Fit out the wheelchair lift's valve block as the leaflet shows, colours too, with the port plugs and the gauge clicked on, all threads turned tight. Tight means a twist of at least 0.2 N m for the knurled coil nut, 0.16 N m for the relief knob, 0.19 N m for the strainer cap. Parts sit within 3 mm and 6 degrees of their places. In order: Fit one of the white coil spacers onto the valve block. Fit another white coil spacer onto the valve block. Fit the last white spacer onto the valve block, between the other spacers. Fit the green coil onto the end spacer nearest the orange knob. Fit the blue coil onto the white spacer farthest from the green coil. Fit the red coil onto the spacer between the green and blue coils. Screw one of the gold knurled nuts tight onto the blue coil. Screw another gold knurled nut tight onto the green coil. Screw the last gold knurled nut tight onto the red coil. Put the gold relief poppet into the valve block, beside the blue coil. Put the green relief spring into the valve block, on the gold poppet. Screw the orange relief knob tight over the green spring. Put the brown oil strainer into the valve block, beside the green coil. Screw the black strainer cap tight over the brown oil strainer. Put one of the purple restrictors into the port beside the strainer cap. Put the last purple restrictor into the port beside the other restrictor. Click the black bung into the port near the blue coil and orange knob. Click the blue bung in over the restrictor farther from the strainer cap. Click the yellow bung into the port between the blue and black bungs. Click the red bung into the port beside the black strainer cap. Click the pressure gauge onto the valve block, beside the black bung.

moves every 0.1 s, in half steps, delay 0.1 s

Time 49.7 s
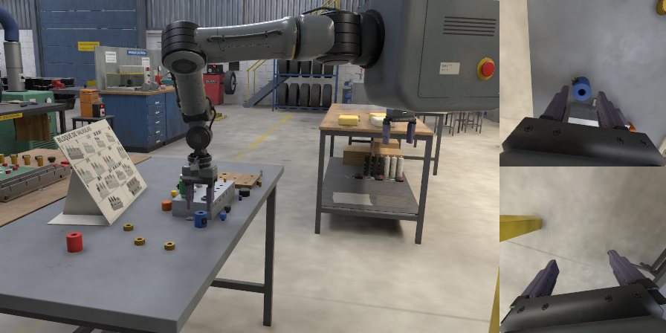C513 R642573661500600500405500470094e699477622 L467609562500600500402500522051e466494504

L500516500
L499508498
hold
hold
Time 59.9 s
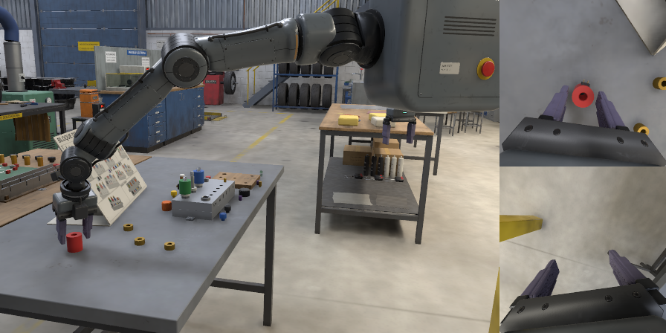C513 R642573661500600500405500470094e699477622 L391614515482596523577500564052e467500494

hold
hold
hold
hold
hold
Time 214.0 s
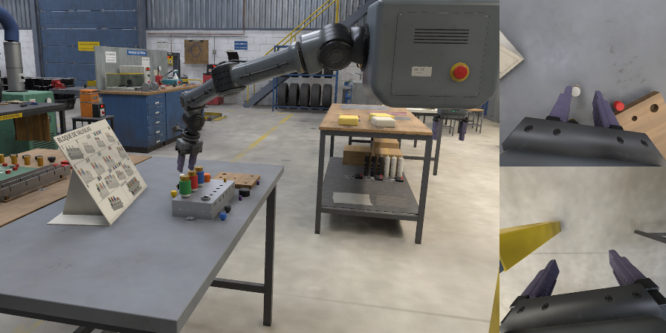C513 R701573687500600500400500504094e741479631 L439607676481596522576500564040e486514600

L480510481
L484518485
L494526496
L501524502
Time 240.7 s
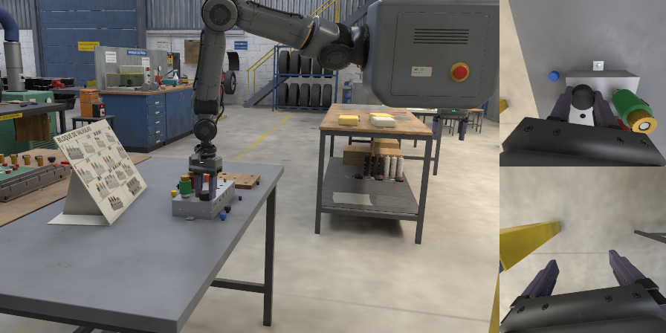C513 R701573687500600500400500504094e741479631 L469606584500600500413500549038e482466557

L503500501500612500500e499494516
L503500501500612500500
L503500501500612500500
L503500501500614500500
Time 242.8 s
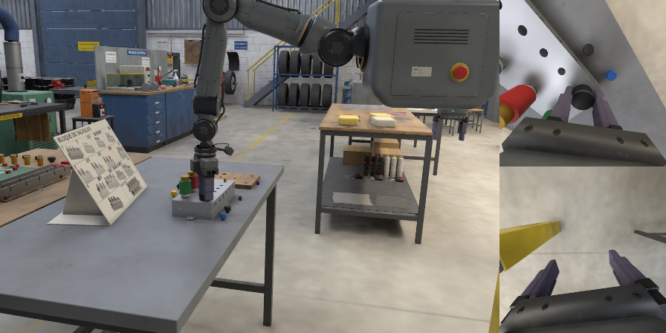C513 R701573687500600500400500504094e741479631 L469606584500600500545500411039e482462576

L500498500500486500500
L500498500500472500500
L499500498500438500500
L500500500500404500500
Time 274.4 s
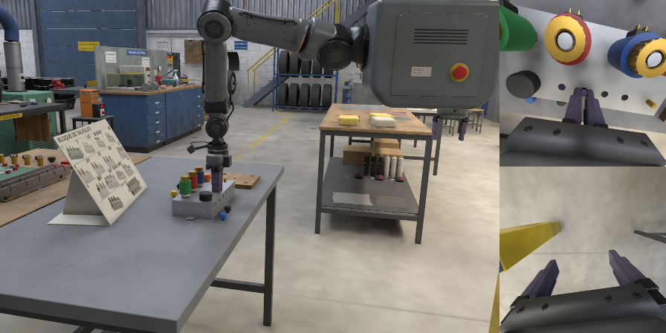C513 R701573687500600500400500504094e741479631 L476607607500600500521500598011e479473568

L517508503
L517508503
L521508502
L522508501
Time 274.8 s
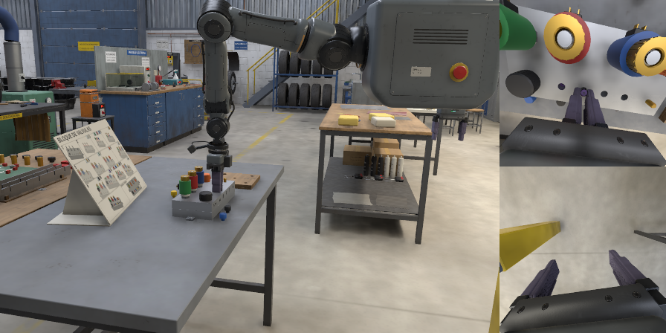C513 R700573687500600500400500504094e741479631 L476607607499600500521500598011e479473568

hold
L517510499
L514510498
L511508499
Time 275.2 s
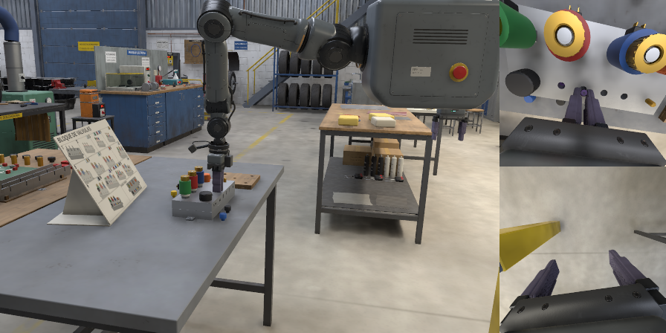C513 R700573687500600500400500504094e741479631 L477607607498600501521500598011e479473568

L508508498
L506510499
L504508498
hold
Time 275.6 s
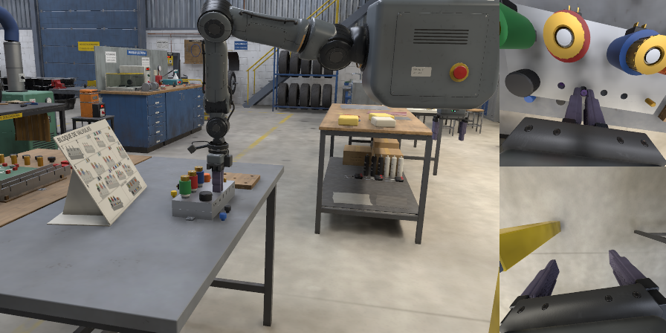C513 R701573687500600500400500504094e741479631 L477607607500600501522499598011e479473568

hold
L503506497
L505506496
hold
L504506494
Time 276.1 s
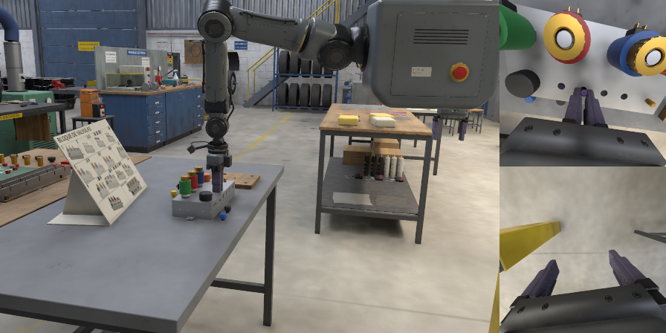C513 R701573687500600500400500504094e741479631 L477607607500600501522499598011e479473568

L503506492
L502506490
hold
L504508494
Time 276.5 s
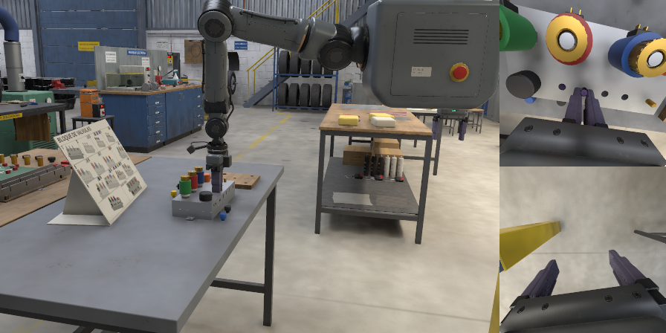C513 R701573687500600500400500504094e741479631 L476607606500600501522499598011e479473568

L505508496
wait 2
L505508496498502501500
hold
L503506497499502498500
hold
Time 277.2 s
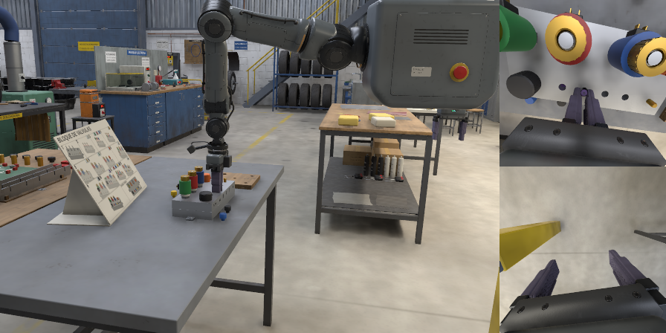C513 R701573687500600500400500504094e741479631 L476607606499600501522500597011e479473568

hold
hold
L502508495
L499506494
hold
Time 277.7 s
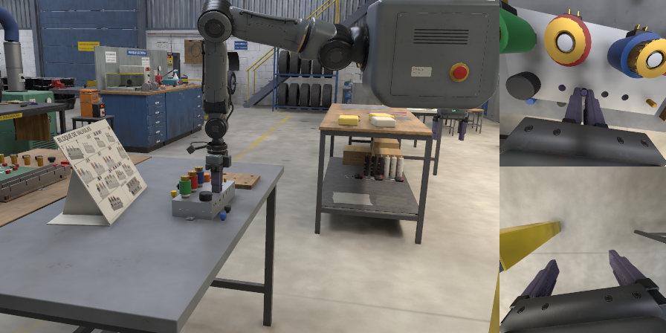C513 R701573687500600500400500504094e741479631 L476608607500600501523499597011e479473568

L499506494
L498506495
L496506495
L494506496
L492506497
L490506498
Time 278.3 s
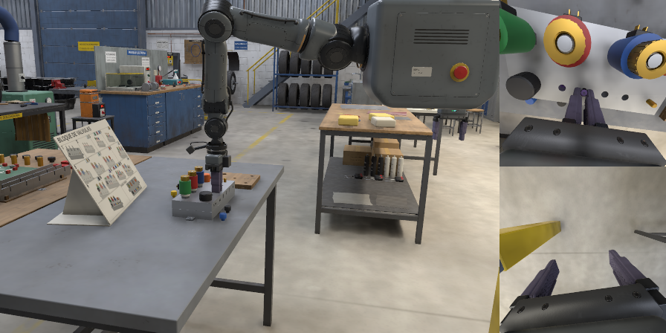C513 R701573687500600500400500504094e741479631 L476608607501600501523499597011e479473568

L489506501
L488504503
L487504506
L504500498500500500500
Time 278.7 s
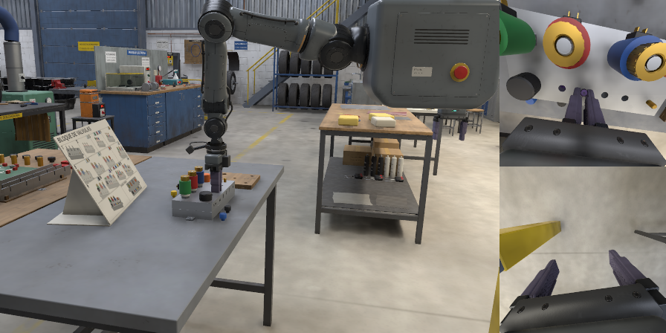C513 R701573687500600500400500504094e741479631 L475608607501600500523500597011e479473568

hold
hold
hold
hold
L510492498
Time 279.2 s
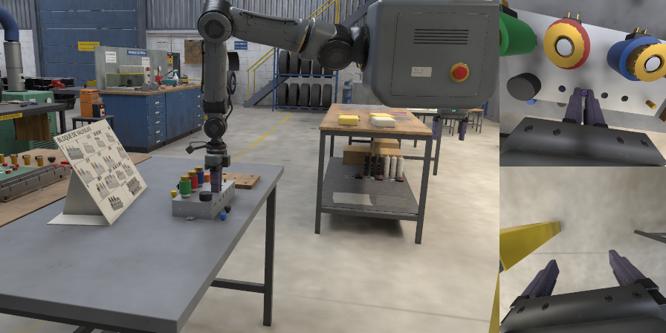C513 R701573687500600500400500504094e741479631 L475607607501600500523500597011e479473568

L521484497500498500500
L515486500
L504492500
hold
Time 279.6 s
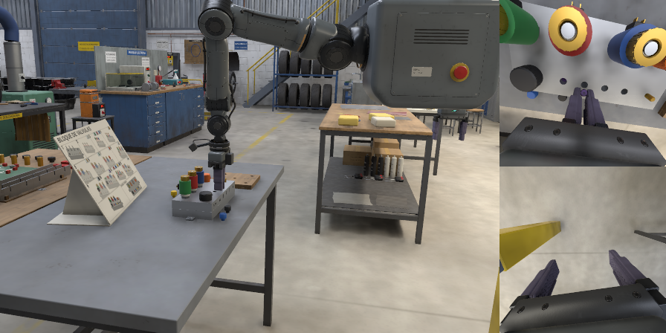C513 R701573687500600500400500504094e741479631 L478605606500600500522500598011e479471567

hold
hold
L502504499
L504506498
L502508499
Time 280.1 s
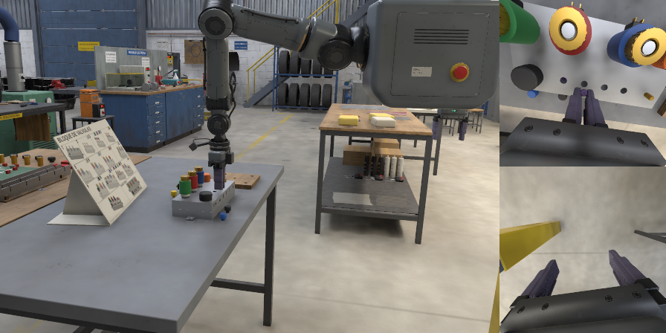C513 R701573687500600500400500504094e741479631 L478605606501600500522500598011e479471567

L500510500
L500512500
L500512500
hold
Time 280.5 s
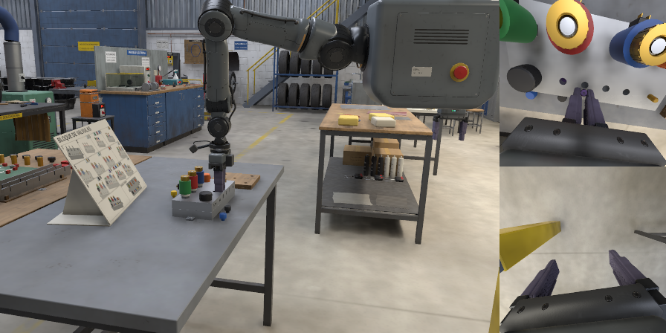C513 R701573687500600500400500504094e741479631 L479607606501600500522500598011e479472568

L503510501
L503510501
hold
hold
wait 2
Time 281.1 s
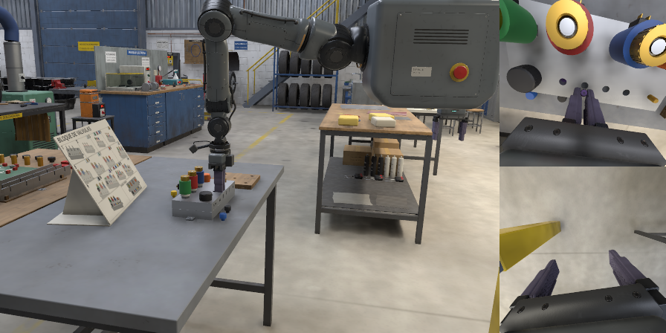C513 R701573687500600500400500504094e741479631 L478607606500600500522500598011e479472568

L502508499
L502506499
L503506501
hold
L503506503
hold
L504504500
L506506499
hold
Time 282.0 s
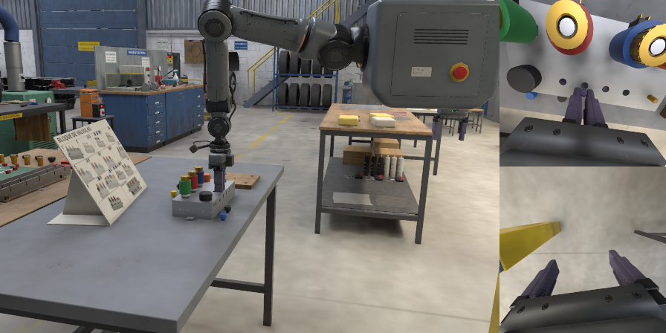C513 R701573687500600500400500504094e741479631 L478607606500600500522500598011e479472568

L505506498
hold
L505506496
L502506495
hold
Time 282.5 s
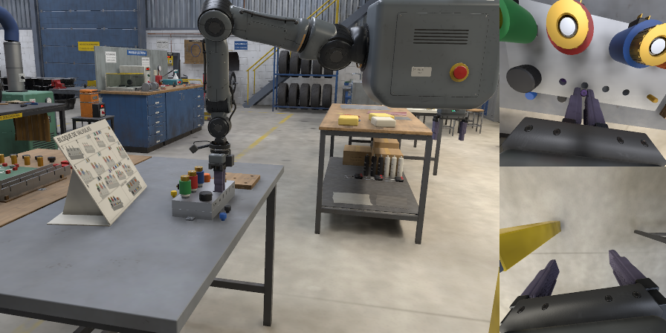C513 R701573687500600500400500504094e741479631 L478607606500600501522499598011e479472568

L501506497
L498506496
hold
L497506499
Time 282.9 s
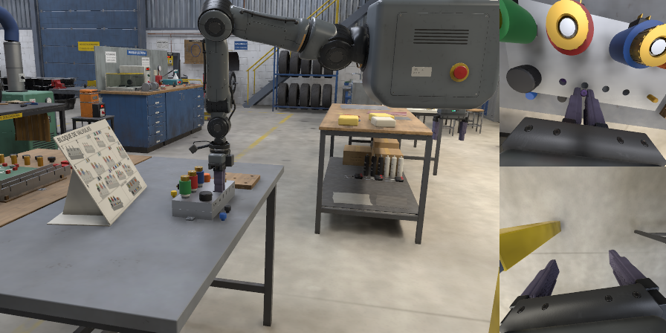C513 R701573687500600500400500504094e741479631 L478607606501600501522499598011e479472568

L498506501
hold
L499506503
L500506504
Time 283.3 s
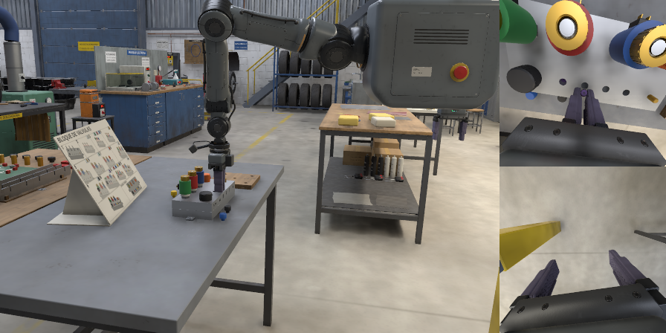C513 R701573687500600500400500504094e741479631 L478607606501600500522500598011e479472568

L502504505
hold
L504506505
L508506503
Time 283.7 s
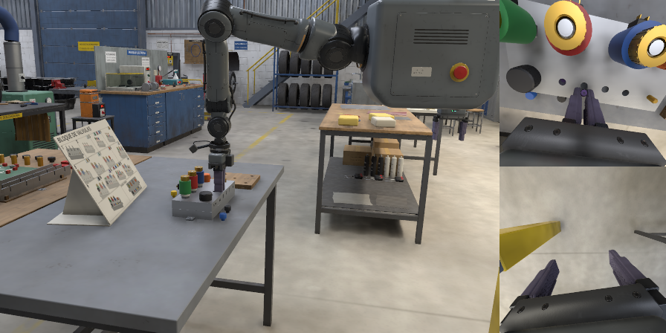C513 R701573687500600500400500504094e741479631 L478607606500600500522500598011e479473568

L509506500
hold
L510506498
L510506493
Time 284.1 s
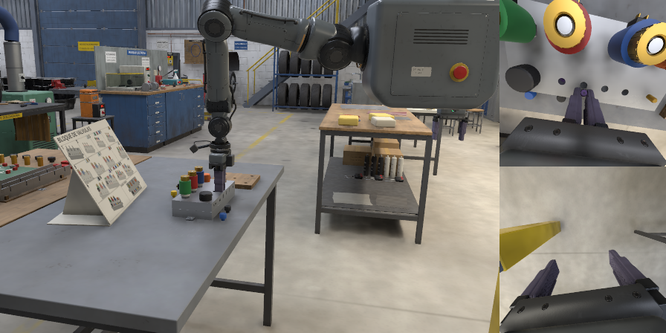C513 R701573687500600500400500504094e741479631 L479607607500600500522500598011e479472568

L507506492
L505506491
L502506490
L499508489
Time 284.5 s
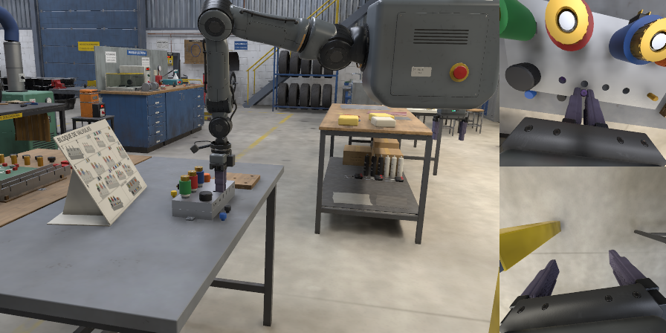C513 R701573687500600500400500504094e741479631 L479607606500600501522499598011e479472568

L495508489
L494506487
L492506488
L492506493
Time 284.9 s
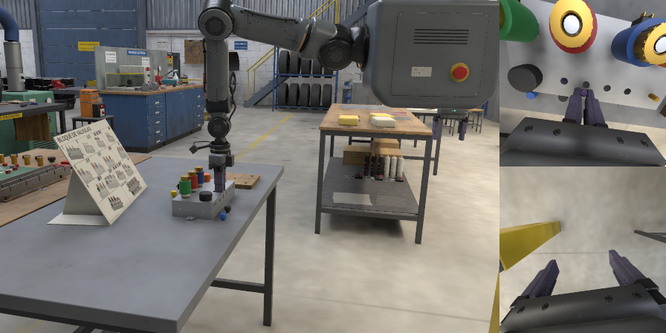C513 R701573687500600500400500504094e741479631 L479607605501600501522499598011e479471568

L492506497
hold
L495506502
L495504504
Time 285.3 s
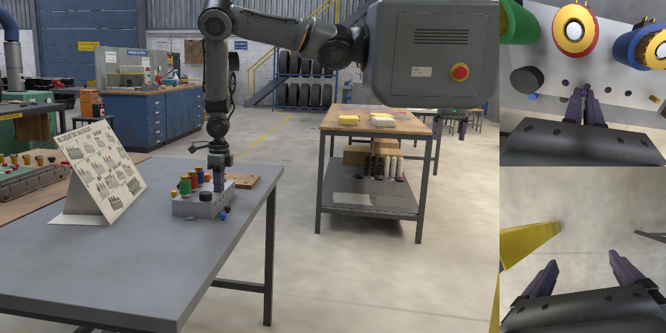C513 R701573687500600500400500504094e741479631 L478607605501600500522500598011e479472568

L496504506
L498504510
L501506511
L502506510
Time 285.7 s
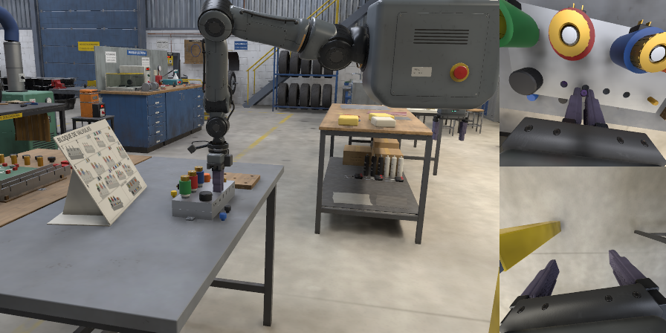C513 R701573687500600500400500504094e741479631 L477607606501600500522500598011e479472568

L504504500
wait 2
L505506496
L503508497
hold
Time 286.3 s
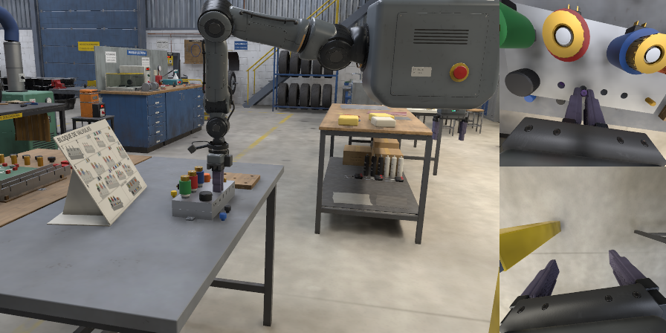C513 R701573687500600500400500504094e741479631 L477607607500600501522499598011e479473568

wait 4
L504506498
L505506498
L507506497500500500500
L505506496
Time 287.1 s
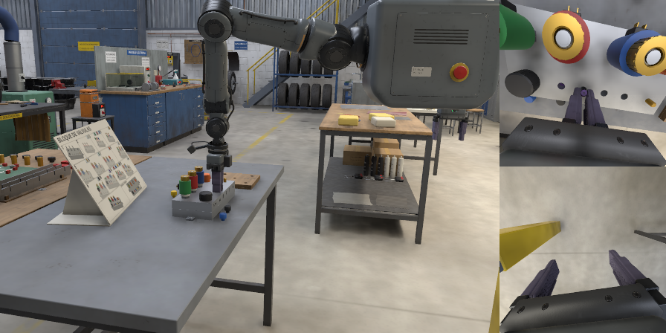C513 R701573687500600500400500504094e741479631 L477607607500600500522500598011e479473568

hold
L504508498
hold
L505506498
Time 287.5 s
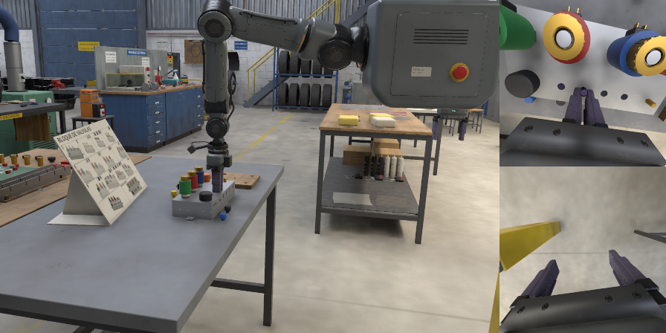C513 R701573687500600500400500504094e741479631 L476607607500600501522499598011e479473568

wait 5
L506508499
L509508500
L511506499
L513506499
hold
L514508498
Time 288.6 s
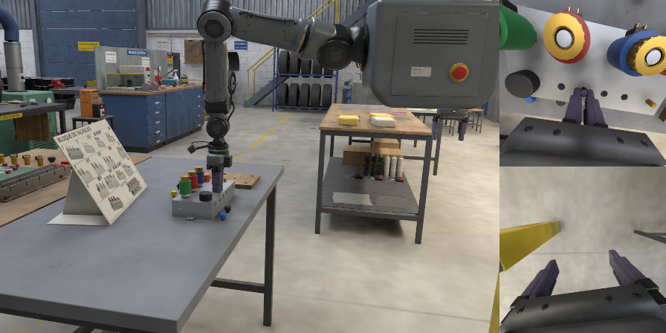C513 R701573687500600500400500504094e741479631 L476608607499600501522500598011e479473569

L515508495
hold
L513508494
L515508493
L512508492
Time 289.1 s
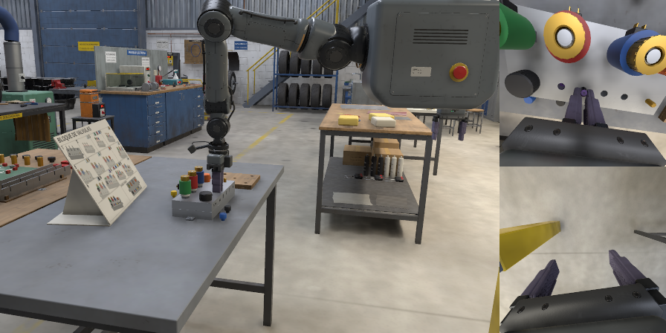C513 R701573687500600500400500504094e741479631 L477607607498600501522499598011e479473568

hold
L510510493
L508510494
L508508494
L507508497
hold
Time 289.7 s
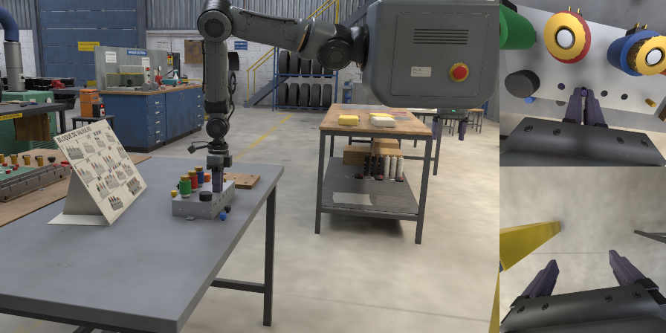C513 R701573687500600500400500504094e741479631 L477607607499600501522499598011e479473568

L506508499
L507508501
L508506503
hold
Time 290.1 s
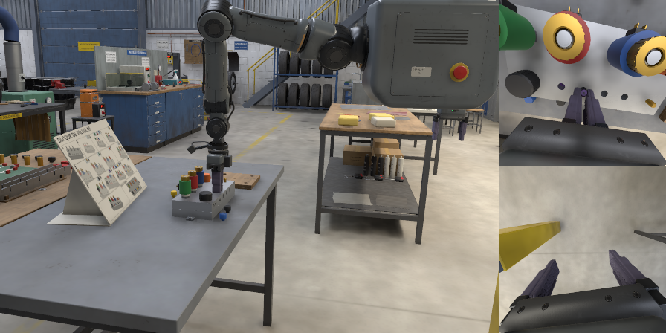C513 R701573687500600500400500504094e741479631 L476607607499600500522500598011e479473569

L511506506
hold
L514508507
hold
